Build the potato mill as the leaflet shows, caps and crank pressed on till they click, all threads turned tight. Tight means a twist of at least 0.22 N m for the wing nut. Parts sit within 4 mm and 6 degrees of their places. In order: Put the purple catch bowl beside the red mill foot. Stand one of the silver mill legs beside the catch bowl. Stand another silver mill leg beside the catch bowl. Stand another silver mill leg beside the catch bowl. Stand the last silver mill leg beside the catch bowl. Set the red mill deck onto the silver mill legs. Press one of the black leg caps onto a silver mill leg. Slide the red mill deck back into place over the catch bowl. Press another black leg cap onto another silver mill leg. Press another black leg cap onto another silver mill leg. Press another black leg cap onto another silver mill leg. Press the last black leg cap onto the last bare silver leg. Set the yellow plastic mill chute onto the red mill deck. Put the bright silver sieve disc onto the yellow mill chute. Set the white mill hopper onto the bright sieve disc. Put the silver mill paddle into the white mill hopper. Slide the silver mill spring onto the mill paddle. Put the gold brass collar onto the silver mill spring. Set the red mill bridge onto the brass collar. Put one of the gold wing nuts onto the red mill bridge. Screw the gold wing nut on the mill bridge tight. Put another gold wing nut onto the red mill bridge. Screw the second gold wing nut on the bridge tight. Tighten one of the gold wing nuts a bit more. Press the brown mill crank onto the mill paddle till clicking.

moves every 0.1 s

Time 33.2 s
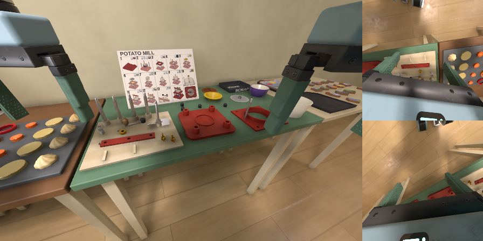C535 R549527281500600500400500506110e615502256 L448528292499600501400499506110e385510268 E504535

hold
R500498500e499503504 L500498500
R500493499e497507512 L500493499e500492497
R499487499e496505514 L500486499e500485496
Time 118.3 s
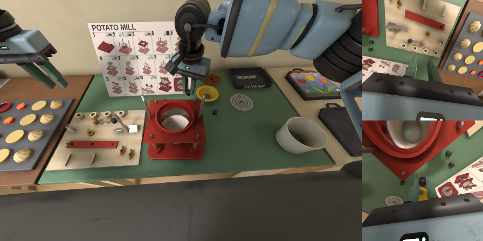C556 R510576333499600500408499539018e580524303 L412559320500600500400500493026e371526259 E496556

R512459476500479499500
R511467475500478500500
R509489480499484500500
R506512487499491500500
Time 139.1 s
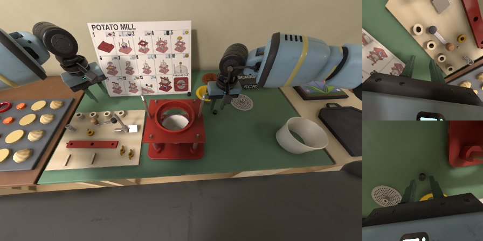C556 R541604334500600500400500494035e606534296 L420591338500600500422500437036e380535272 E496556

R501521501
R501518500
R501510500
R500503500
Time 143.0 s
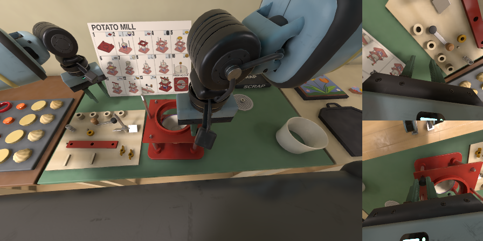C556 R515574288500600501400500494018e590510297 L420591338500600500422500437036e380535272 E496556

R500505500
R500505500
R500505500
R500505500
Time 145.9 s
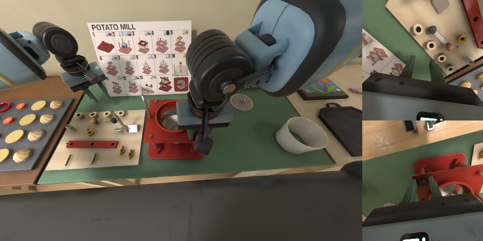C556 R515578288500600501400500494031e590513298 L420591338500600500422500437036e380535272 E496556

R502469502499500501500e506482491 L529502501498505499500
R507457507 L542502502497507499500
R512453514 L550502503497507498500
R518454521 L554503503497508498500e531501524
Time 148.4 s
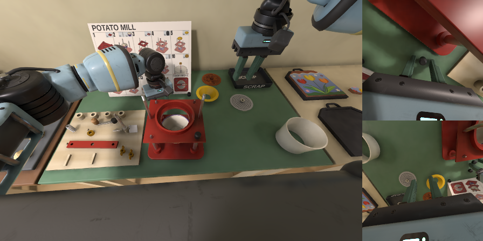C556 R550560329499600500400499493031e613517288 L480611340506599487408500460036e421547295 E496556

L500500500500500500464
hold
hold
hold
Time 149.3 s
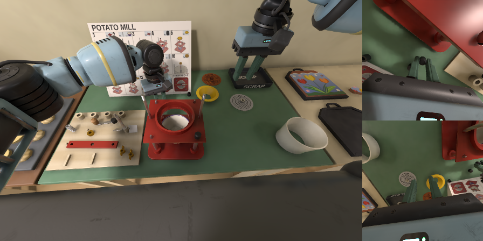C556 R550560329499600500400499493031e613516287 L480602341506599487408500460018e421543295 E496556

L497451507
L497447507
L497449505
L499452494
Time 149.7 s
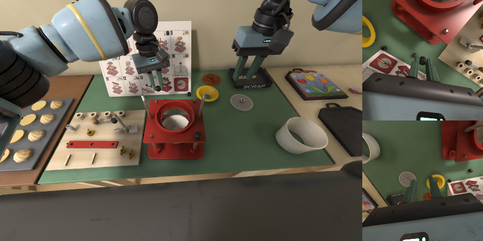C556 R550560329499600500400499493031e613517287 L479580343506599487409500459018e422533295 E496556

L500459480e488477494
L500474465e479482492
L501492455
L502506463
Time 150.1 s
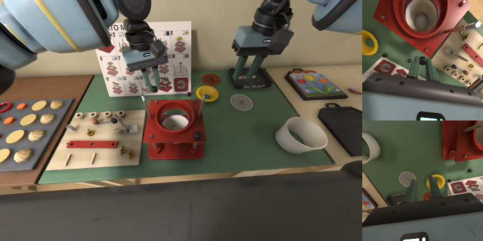C556 R550560329499600500400499493031e613517288 L479571328506599488409500460018e414526293 E496556

L502513477
L501510490
hold
hold
hold
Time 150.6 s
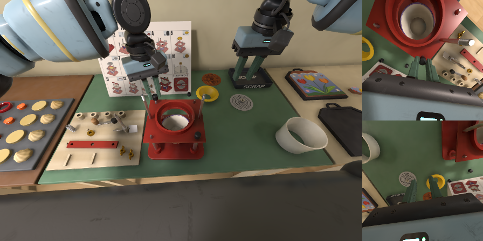C556 R550560329499600500400499493031e613517288 L479574324506599487409500459018e411528292 E496556

hold
L501501499
L501503499
L500505499
L500505500
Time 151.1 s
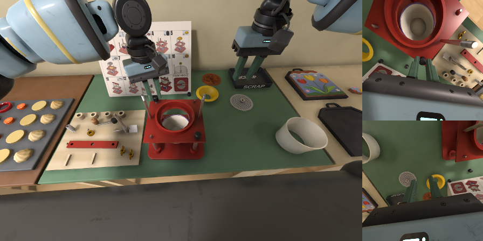C556 R550560329499600500400499493031e613517288 L480576323506599487409500460018e410528292 E496556

L500504500
L500504500
L500505500
L500505500
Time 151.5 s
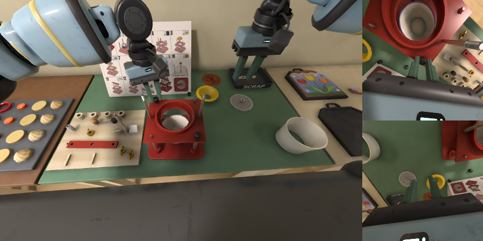C556 R550560329499600500400499493031e613517288 L480578323506599487409500460018e410530292 E496556

L500503500
hold
L500501500
hold
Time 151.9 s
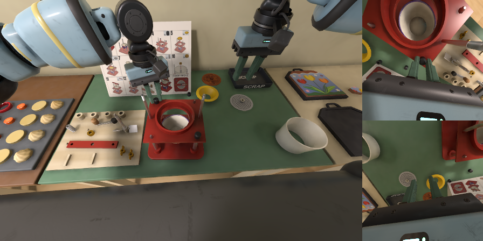C556 R550560329499600500400499493031e613517288 L480578323506599487409500460018e410530292 E496556

hold
L500504500
L500508500
L500511500
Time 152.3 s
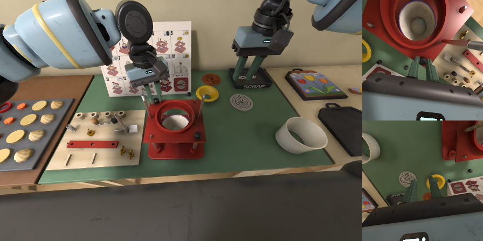C556 R550560329499600500400499493031e613517288 L480579324506599488409501460018e410531292 E496556

L499515500
L499515500
hold
L500509500
L500505500
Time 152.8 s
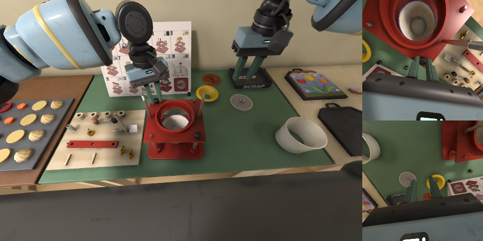C556 R550560329499600500400499493031e613517288 L480579324506599487409500459018e410531292 E496556

L500504500
hold
hold
L500502500
L500501500500500500513
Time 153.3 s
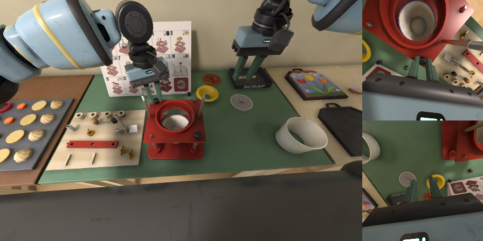C556 R550560329499600500400499493031e613517288 L480579323506599487409500459018e410531292 E496556

hold
hold
hold
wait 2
L499488502503500502500
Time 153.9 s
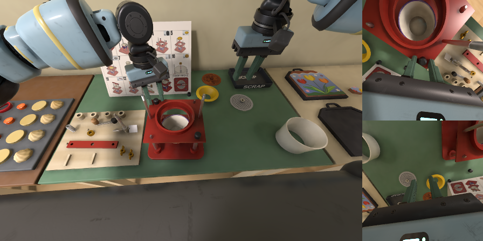C556 R550560329499600500400499493031e613517288 L480579323506599487409500460031e410531292 E496556

L499478506507501504500e504481499
L501482519509504504500e510482501
L503496533508506503503
L504513539504507502500
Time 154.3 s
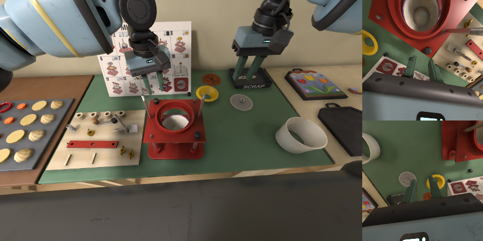C556 R550560329499600500400499493031e613517288 L480573332500600498407500464033e414525293 E496556

L504526538501507501500
L504534534501507500500
L503537531501507499500
L502541524501505500500e517520505
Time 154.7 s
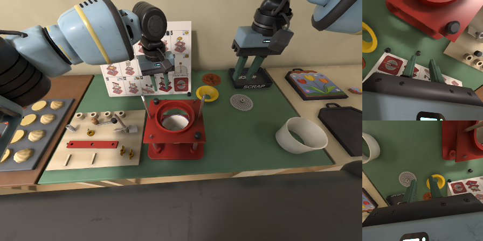C556 R550560329499600500400499493031e613517288 L481586347500600499403499474034e424533296 E496556

L502542517501503500503e513518503
L501537509
L501527503
L500514501
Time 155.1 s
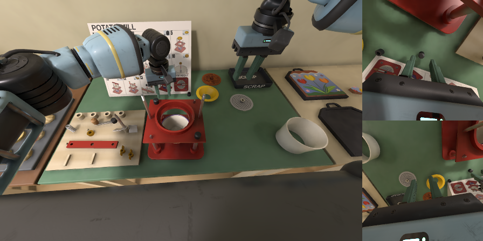C556 R550560329499600500400499493031e613516287 L482601351500600499403499477037e428540297 E496556

hold
L500500500
hold
hold
L501509501
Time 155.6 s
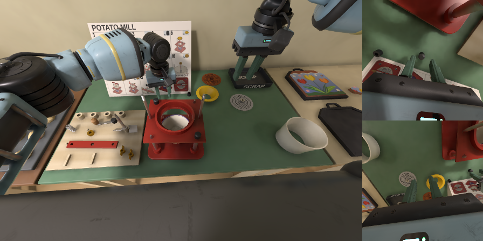C556 R550560329499600500400499493031e613517288 L482603351500600500403500477037e428541297 E496556

L502518502
L502521501
L501517501
L500510500
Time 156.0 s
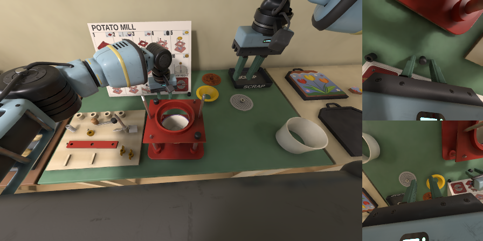C556 R550560329499600500400499493031e613516287 L483611352500600500403499477037e430545297 E496556

hold
hold
L500500500500500499463
hold
hold
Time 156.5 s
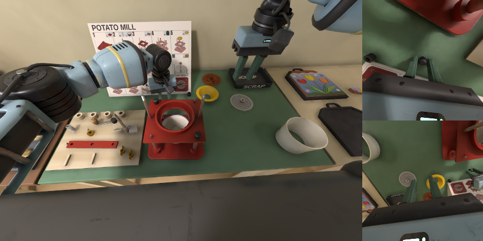C556 R550560329499600500400499493031e613517288 L482611352500600500403500477018e430546297 E496556

hold
hold
hold
L500486499
L500471498
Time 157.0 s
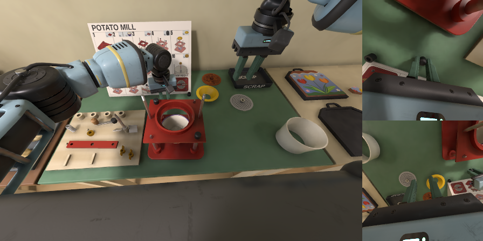C556 R550560329499600500400499493031e613516287 L483609352500600500403500477017e429545297 E496556

L500459492e490476499
L499454484500501500500e487472499
L498454477500502501500
L498456470499503500500
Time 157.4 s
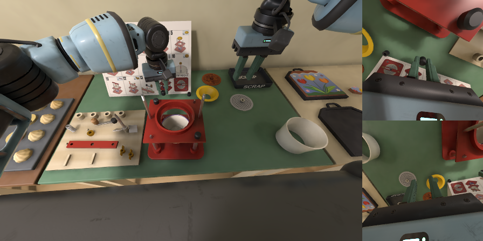C556 R550560329499600500400499493031e613517288 L482589345500600501402500479017e423534296 E496556

L498459466499503500500
L498461465499503500500
L499461465499503500500e484477492
L499460464499503500500
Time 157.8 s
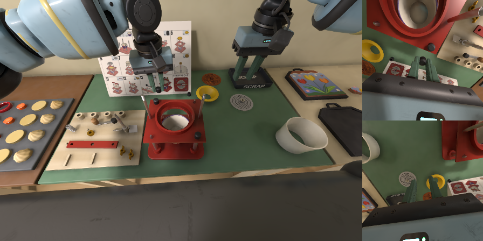C556 R550560329499600500400499493031e613517287 L482572330501600500401501483017e415525293 E496556

L498461464499503500500
L498461463499503500500
L498463462499503500500
L499469460499503500500e492480490
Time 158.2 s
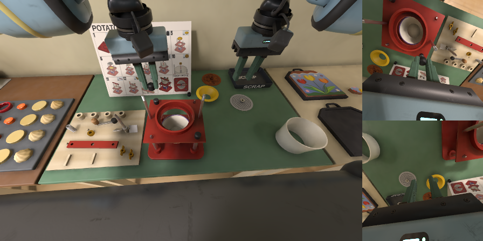C556 R550560329499600500400499493031e613517288 L481555314501600500401501488017e410516289 E496556

L498488456500503501500
L498508454500503500500
L498525459499503500500
L499537467498503500500
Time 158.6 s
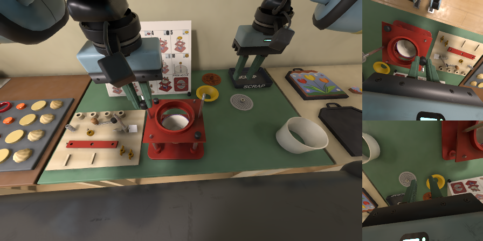C556 R550559329499600500400499493031e613516288 L480556295500600501400500492017e405514286 E496556

L500540479499502500500
L500536490
L500528497
L500521500e497508501
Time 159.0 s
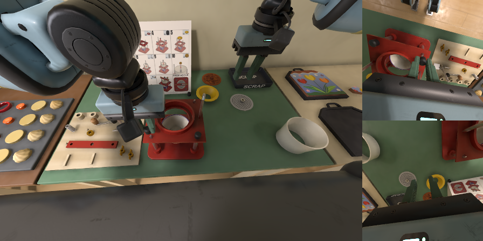C556 R550559329499600500400499493031e613516287 L480571289500600500400500494017e403522287 E496556

L500510500
hold
L500500500
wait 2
L500501500
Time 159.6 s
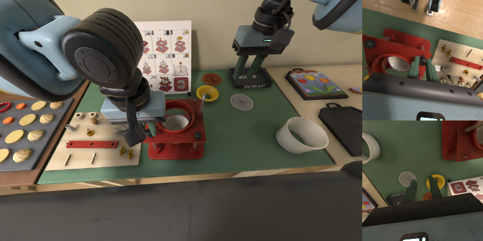C556 R550559329499600500400499493031e613516287 L480574289500600500400500494017e403523287 E496556

L501503500
L501504501
L501505501
L500505500
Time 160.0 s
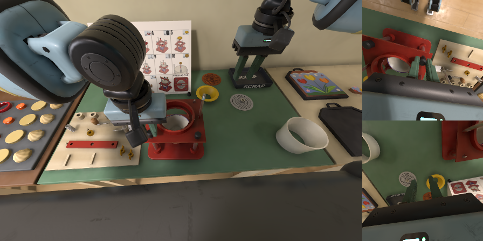C556 R550559329499600500400499493031e613516287 L480576289500600500400500494017e403524288 E496556

L500505500
L500505500
L500505500
L500503500
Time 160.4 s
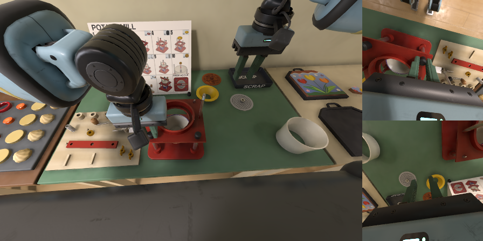C556 R550559329499600500400499493031e613516287 L480578289500600500400500494017e403525288 E496556

L500501500
hold
hold
L500504500
L500508500
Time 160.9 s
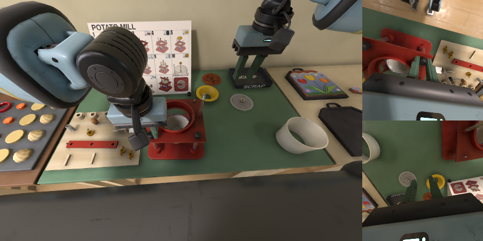C556 R550559329499600500400499493031e613516288 L480579289500600500400500494017e403525288 E496556

L500511500
L500514500
L499515500
L499513500
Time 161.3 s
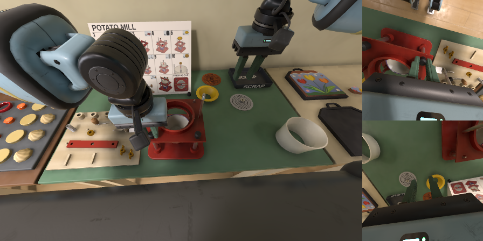C556 R550560329499600500400499493031e613517288 L480579290500600501400501494017e403526288 E496556

L499509499
L499504499
hold
L500503499
hold
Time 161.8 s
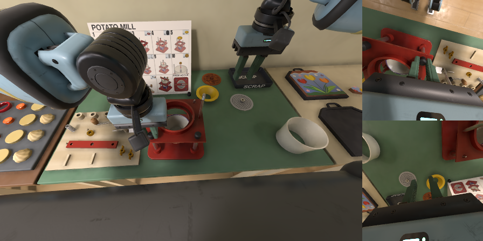C556 R550559329499600500400499493031e613516288 L480579290500600501400500494017e403526288 E496556

hold
L499502500
L499501500499500500513
hold
L500500499
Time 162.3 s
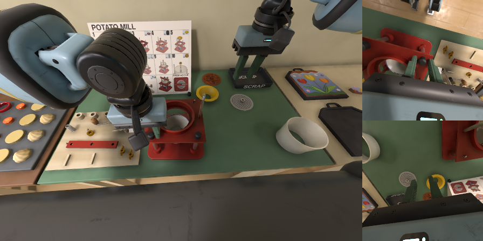C556 R550559329499600500400499493031e613516287 L480579289500600500400500494030e403526288 E496556

hold
hold
hold
R492505508501500500500e492498505 L499489501
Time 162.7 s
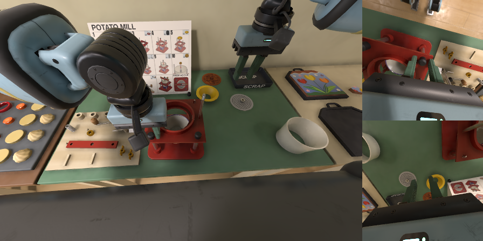C556 R549560329499600500400499494031e613516287 L480578289500600500400500494030e403526288 E496556

R484512517503500500500e485499510 L497476502
R476517525505500500500 L487469506
R471521530506500500497 L477468509
R468523533506500500497 L467476513
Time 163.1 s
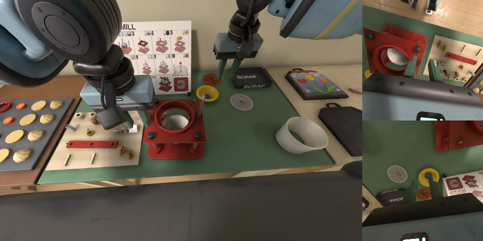C556 R538568341499600507400500493028e604518294 L473565292500600500400500494030e398520284 E496556

R468523533506500500500 L460486517
R469523533507500500500 L456493518e467503476
R469524533507500500500 L455495518
R470527529507500500500 L456495518
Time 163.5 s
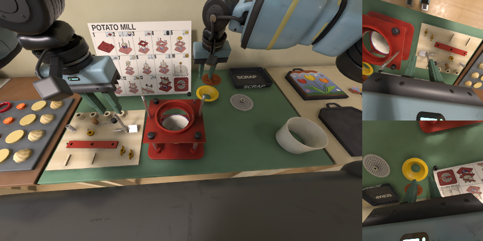C556 R525578355500599516400501494028e589523301 L453562300500600500400500494030e385522274 E496556

R471532524506499501500 L456495519
R476537516 L457495518
R480541508502500500500 L459496517
R485534503 L467497514
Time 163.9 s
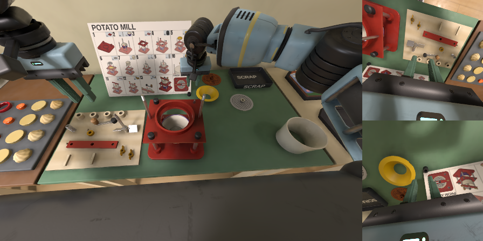C556 R514594361499598520400501493028e577531305 L435560308500600499400500494030e376525265 E496556

R490526500 L476497510
R496514499 L488499505
L497500501
R500500500 L500500500
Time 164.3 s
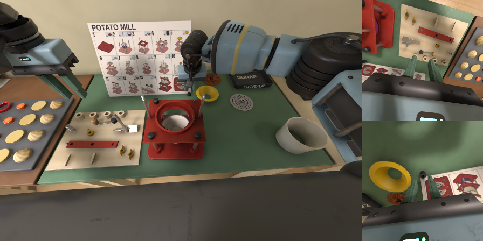C556 R513599361499598521400500493028e575535305 L430559309500600499400500494030e373526263 E496556

hold
hold
hold
R500507500499500500500
R499515501498500500500
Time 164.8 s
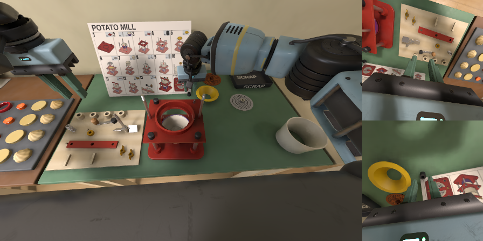C556 R513601361499598520400500493028e574536306 L430559309500600499400500494030e374526263 E496556

R499518502
R499517503e496506500
R500516503 Le499497498
R500514503
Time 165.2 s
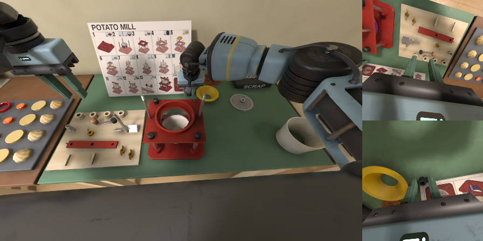C556 R512609362499598519400500493028e572539306 L430559309500600499400500494030e374525263 E496556

R500509502
hold
hold
hold
R500500500500500500472
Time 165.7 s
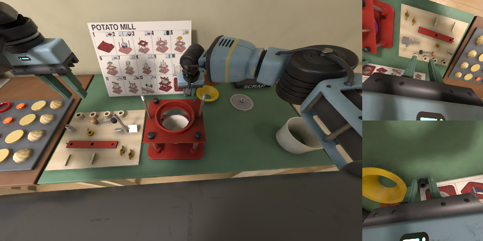C556 R512610363499598519400500493028e572541306 L430559309500600499400500494030e374525263 E496556

hold
hold
hold
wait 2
R500487497
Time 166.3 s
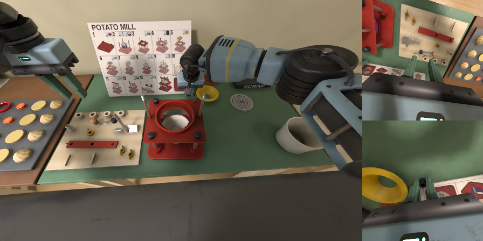C556 R512610363499598519400500493018e572541306 L430559309500600499400500494030e374525263 E496556

R501473494
R506465492498501501500
R511466490496504501500
R519476488492508501500
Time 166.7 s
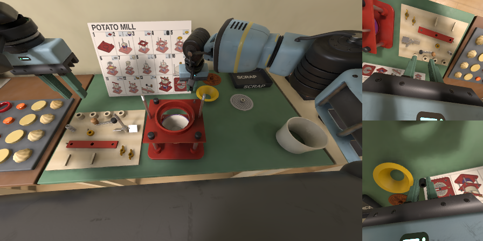C556 R515597359498599516400499496018e577533305 L430559309500600499400500494030e374525263 E496556

R526488487488510501500
R530495487487512501500
R530497486487512501500
R530499484486512501500
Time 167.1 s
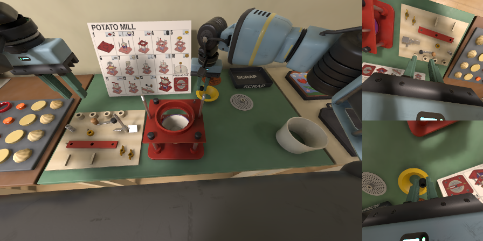C556 R527593353498600498401498513018e585533303 L430559309500600499400500494030e374525262 E496556

R529500484486512501500
R526501484487512503500
R523502483488512505500e524505492
R522503482488511506500e523505492
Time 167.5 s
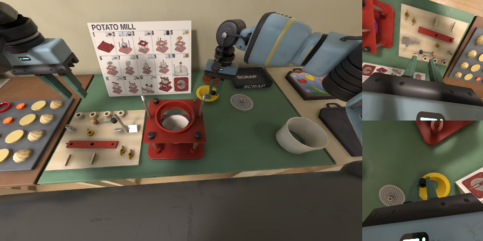C556 R539593346491597480405498531018e595535301 L430559309500600499400500494030e374525262 E496556

R521504482487510507500
R521506482487511507500
R520506481487511507500
R520505481488511507500
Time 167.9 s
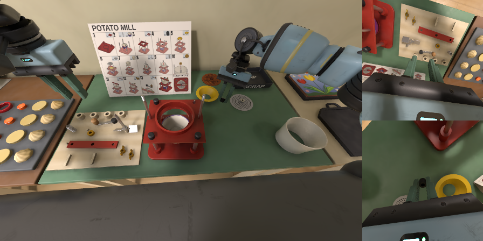C556 R548596338477590464412496547018e605540296 L430560310500600499400500494030e373525263 E496556

R520505481488511507500
R520505482487511507500
R519506482487511507500
R519507483488511507500
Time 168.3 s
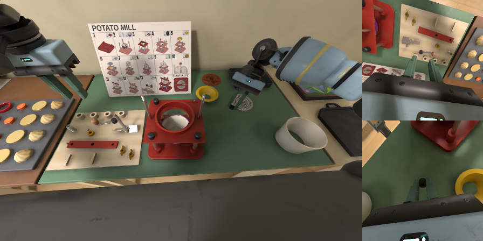C556 R556598330460579453422497562018e615545290 L430560310500600499400500494030e373525263 E496556

R518508482488510507500
R516509483488508509500
R514511484488507511500
R512513484488507512500
